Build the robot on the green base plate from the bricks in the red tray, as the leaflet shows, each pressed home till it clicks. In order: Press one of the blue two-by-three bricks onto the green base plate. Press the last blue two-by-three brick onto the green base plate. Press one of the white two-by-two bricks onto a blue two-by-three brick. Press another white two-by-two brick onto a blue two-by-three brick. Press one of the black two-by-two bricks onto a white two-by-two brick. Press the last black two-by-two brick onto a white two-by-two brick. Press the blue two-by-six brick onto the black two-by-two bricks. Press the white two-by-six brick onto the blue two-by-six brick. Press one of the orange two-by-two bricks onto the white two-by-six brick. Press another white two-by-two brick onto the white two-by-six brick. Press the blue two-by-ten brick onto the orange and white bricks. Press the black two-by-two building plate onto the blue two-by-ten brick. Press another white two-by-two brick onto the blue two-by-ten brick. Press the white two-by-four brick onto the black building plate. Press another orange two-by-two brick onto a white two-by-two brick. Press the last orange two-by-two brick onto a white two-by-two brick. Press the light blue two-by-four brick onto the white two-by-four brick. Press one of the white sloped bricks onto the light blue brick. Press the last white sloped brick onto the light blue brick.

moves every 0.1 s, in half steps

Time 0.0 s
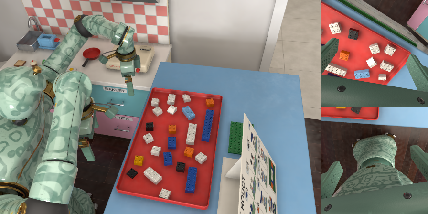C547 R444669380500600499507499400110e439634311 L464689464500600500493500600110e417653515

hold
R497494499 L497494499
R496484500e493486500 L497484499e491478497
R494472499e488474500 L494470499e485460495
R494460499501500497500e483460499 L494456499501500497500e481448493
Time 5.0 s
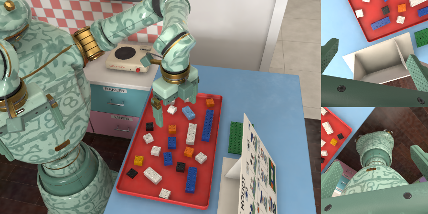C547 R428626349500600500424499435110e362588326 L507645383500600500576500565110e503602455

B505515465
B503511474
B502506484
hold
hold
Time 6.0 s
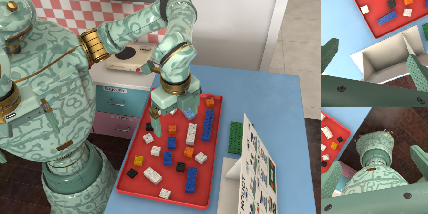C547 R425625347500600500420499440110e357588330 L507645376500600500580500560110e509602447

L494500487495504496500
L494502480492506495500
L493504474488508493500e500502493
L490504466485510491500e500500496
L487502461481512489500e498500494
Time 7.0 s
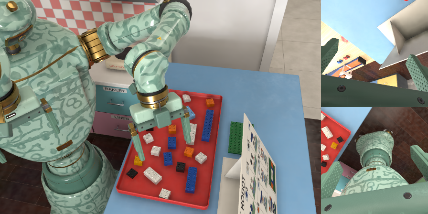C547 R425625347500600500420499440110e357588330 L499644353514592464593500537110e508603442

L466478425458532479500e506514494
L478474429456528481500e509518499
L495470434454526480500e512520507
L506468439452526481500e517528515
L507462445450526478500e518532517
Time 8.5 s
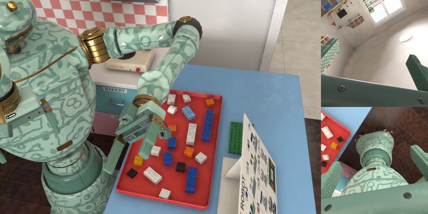C547 R425626347500600500420499440110e357588329 L479620330473499404565426483110e517625450

L428528551471546445500
L426548559475546443500
L431566566479548442500e506534524
L440582572485548440500e506536527
L449596576490546440500e502530522
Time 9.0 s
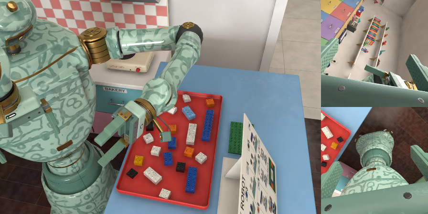C547 R425626347500600500420499440110e357588329 L462636346436507423511402482110e519633456

L460610578494544439500e502528525
L473616579499542439500e501526523
L487624580503540438500e501524523
L503624579507536441500e499522524
L518624579510534441500e498520523
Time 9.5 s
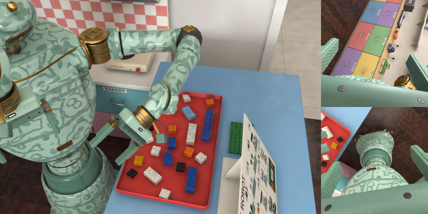C547 R425625347500600500420499440110e357588329 L458667367427545448455412487110e519640463

L531618578512530442500e497516521
L541610574516526444500e498514518
L550604570517524446500e498514518
L556594568518522448500e498514518
L561580565519518452500e498512518
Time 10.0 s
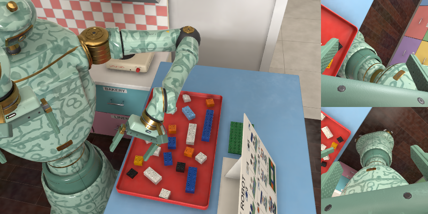C547 R425625347500600500420499440110e357588329 L469693385448580471418444492110e519644469

L562568560518514455500e498510518
L563560557518510458500e496508517
L561550554517508460500e496506517
L559542550518506465500e497508514
L554532543515504469500e497506509
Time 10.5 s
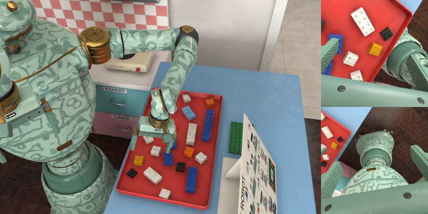C547 R425625347500600500420499440110e357588329 L485706399476596488403475493110e518646474

L549526540515502471500e498506511
L544520536511502474500e497504509
L538516533512500478500e498504508
L532510527510500482500e498502504
L525506520507500486500e499502506
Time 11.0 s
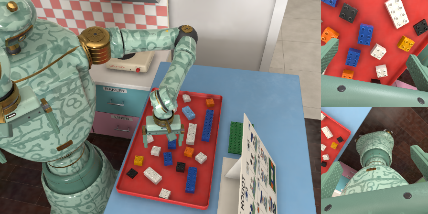C547 R425625347500600500420499440110e357588329 L495711407495600498400495493110e517648477

L519504514505500490500e498502501
L512504511505500492500
L506502506
L502500503501500497500
hold
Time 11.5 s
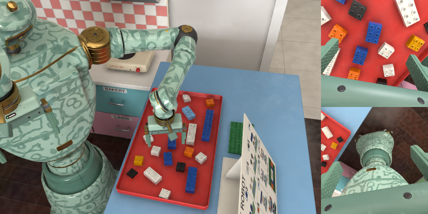C547 R425625347500600500420499440110e357588329 L497712409500600500400500493110e517648477

hold
L500518500500500500460
L499540498500498500460
L497560499500498500460
L497566499500500500474
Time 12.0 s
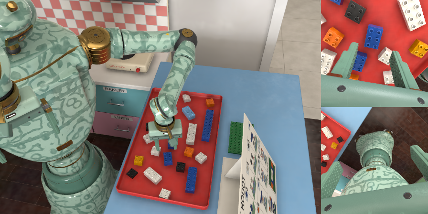C547 R425625347500600500420499440110e357588329 L497719409500600500400500492052e517650476

L498560501
L498544501498500501500
L498524501
hold
L500500500
hold
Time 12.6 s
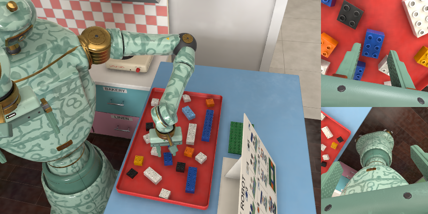C547 R425625347500600500420499440110e357588329 L497729409500600500400500493044e516654475

L500502500
L504512502502500499500
L505526504503502498500
L504534502
L501534502
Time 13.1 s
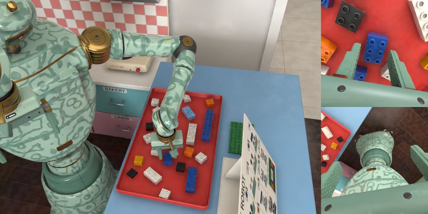C547 R425625347500600500420499440110e357588329 L498734409500600502400501493044e516656474

L500524500
L498514501
L498508501
hold
hold
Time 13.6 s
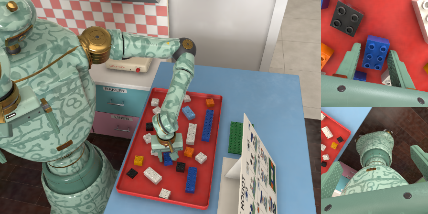C547 R425625347500600500420499440110e357588329 L498738409501600501400501494044e516658473

L500498500500500500460
L500498500500500500460
L500498500500500500469
hold
L498496501
L498478501
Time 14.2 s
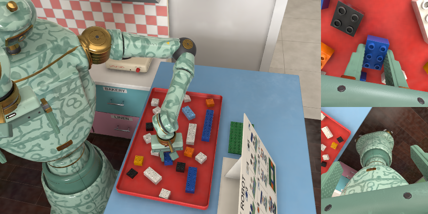C547 R425625347500600500420499440110e357588329 L498737409500600501400501494030e516658473

L502458503500498500500
L513438509500490500500
L527434516500480500500
L545448528500470500500
L563472538500464500500
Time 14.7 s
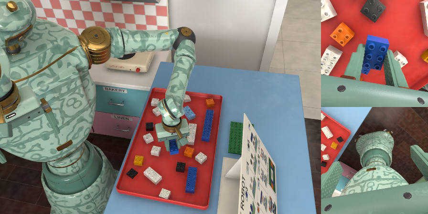C547 R425625347500600500420499440110e357588329 L503724412500600501402501481030e516651480

L571492544500462500500
L575502547500462500500
L575506547500462500500
L574504545500462500500
L573504546500462500500
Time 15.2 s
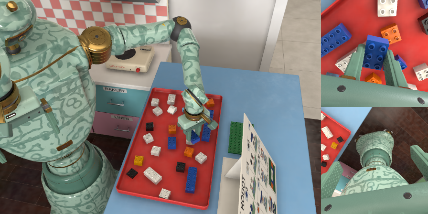C547 R425625347500600500420499440110e357588329 L524724425499600501416500446030e512647491

L573506546500464500500
L575506547500462500500
L574504545499462498500
L575504542501464497500
L579504537502464499500
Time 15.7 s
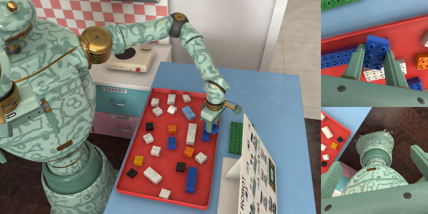C547 R425625347500600500420499440110e357588329 L544725437499600501439500421030e511645495

L579506527500464500500
L581506519499462498500
L586506511499462498500
L587506506502462499500e518516448
L584512501502466499500
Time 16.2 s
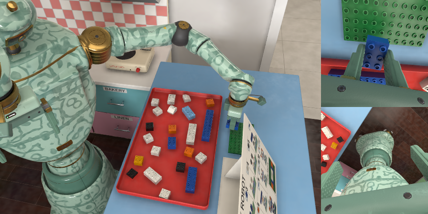C547 R425625347500600500420499440110e357588329 L563727441499600500466499406030e514649487

L577518498501472497500
L554528499501484497500
L531530499501494497500
L512520500
hold
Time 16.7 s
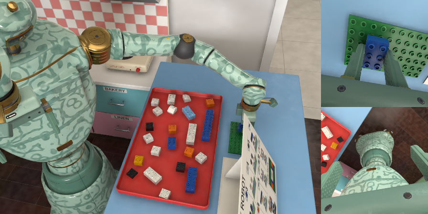C547 R425625347500600500420499440110e357588329 L576733441500600500479500402030e516654474

L500500500
hold
hold
L502506499
L503514501502502499500
L502516499
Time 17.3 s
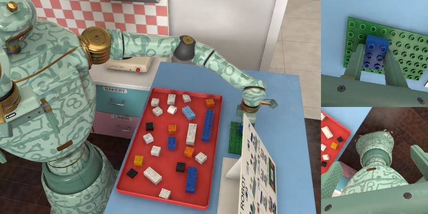C547 R425625347500600500420499440110e357588329 L576734441500600500478500402030e516655473

L502510499
L499504503
L499502506
L498504504
L497504499
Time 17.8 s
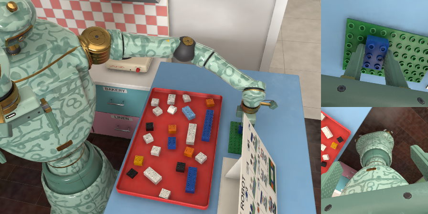C547 R425625347500600500420499440110e357588329 L576736441500600501478501403030e516656472

hold
L500506500
L501512502
L499520503500500500500
L498528501
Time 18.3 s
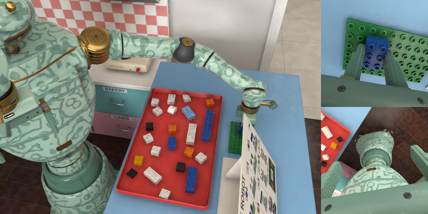C547 R425625347500600500420500440110e357588329 L576736441500600501478501402030e516656471

L498534501
hold
hold
L498524501
L499514503
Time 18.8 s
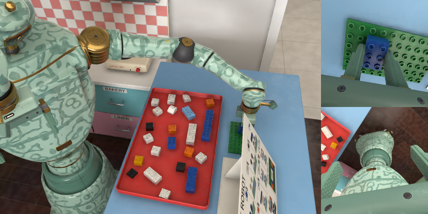C547 R424626347500600500420500440110e357589329 L576736441500600501478501402030e516657471

L498512501
hold
hold
hold
L498502501
L500496500
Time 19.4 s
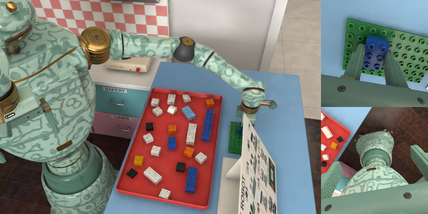C547 R425625347500600500420500440110e357588329 L576736441500600501478501402030e516656472

L501494502
L498494501
hold
hold
L501504502
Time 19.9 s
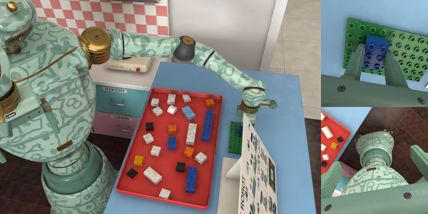C547 R425625347500600500420499440110e357588329 L576735441500600501478501403030e516656472

L500506500
L497504502
L496502505
L497502502
L499500498
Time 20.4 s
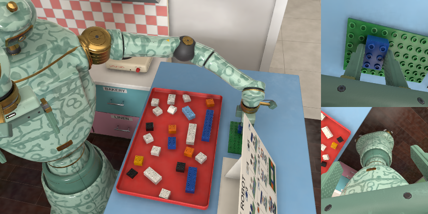C547 R425625347500600500420499440110e357588329 L576736441500600501478501403030e516656473

L501500497
L503502501
L499502503
L497502502
L496510500
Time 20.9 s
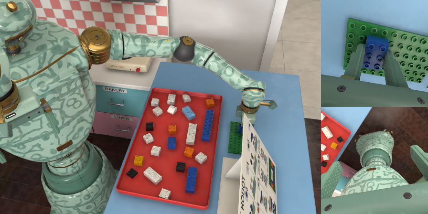C547 R425625347500600500420499440110e357588329 L576736441500600501478501403030e516656473

L498518501
L498524501500500500500
L498528501
L498526501
L498524501
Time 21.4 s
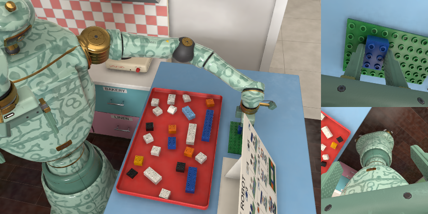C547 R425625347500600500420500440110e357588329 L576737441501600501478501402030e516657472

L498514501
L498504501
L498502501
hold
hold
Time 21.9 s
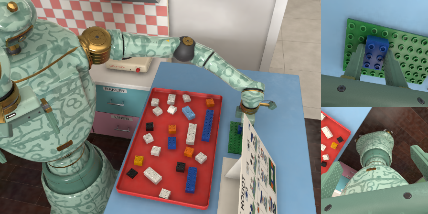C547 R425625347500600500420499440110e357588329 L576737441501600501478501402030e516656473

hold
L502502506
L503500515
L505500526
L506500532
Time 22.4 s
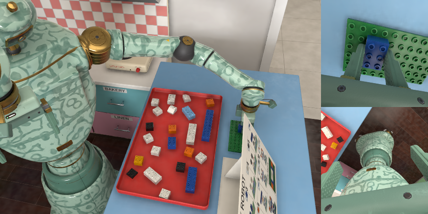C547 R425625347500600500420499440110e357588329 L577737444501600501478501403030e516656474

L507500536
L507500536
L506500527
L505500518
L501500509
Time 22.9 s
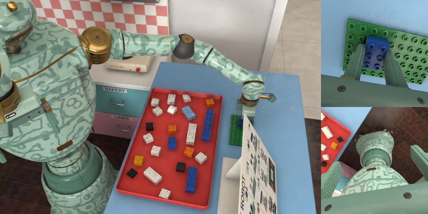C547 R425625347500600500420499440110e357588329 L578737451501600501478501403030e516656476

hold
hold
L498500501500500500515
hold
hold
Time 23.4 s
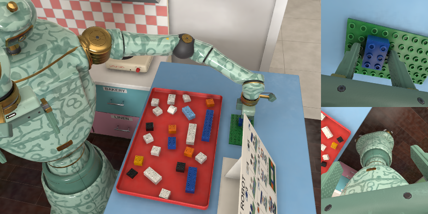C547 R425625347500600500420499440110e357588329 L578737452501600501478501402045e516656477

hold
L500496500
L497478499
L488458496
L462446489500498500500
L436448482500494500515
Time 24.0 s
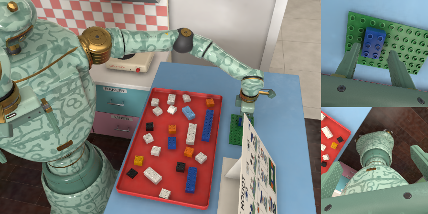C547 R425625347500600500420499440110e357588329 L575730450501600501478501402045e515651483

L414464474500494500500
L399482470499494503500
L391494468499492503500
L388496467499492503500
L388496467499492503500
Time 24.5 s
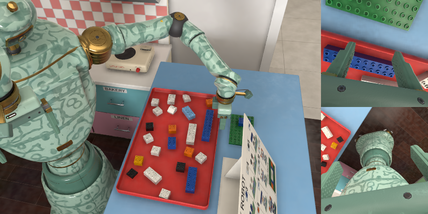C547 R425625347499600500420499440110e357588329 L550725443501600501485501401060e510644496

L390496466499492503500
L389496465499492503500
L390496466499494503500
L387494466499494503500
L390496466499492503500
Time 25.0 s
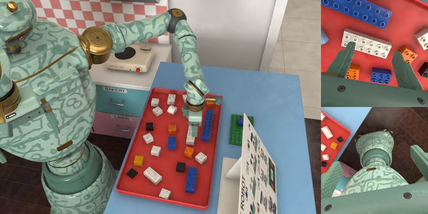C547 R425625347499600500420499440110e357588329 L522724434501600501491501400060e509643499

L398502468498492501500
L412510474498494501500
L436522482499496503500
L464528488
L484522494
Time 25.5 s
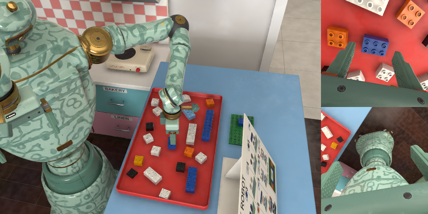C547 R425625347500600500420499440110e357588329 L504727428500600500496500400060e511648495

L494508499
hold
hold
L498512501
L497526502502500499500
